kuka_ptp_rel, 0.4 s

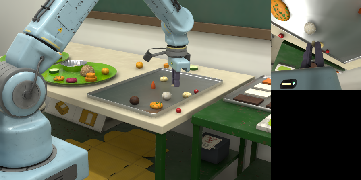R joints 11 38 0 96 -14 54 14, 588 -98 62, 0 0 -100, 62 78 0, 10. Torso joints 403. Camera -417 -755 435, 73 60 -32, 63 -77 0

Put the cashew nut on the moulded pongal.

PTP_REL {A1 -2.83, A2 -0.89, A3 4.16, A4 1.05, A5 -3.31, A6 0.16, A7 -7.87}
GRIP(7.6)
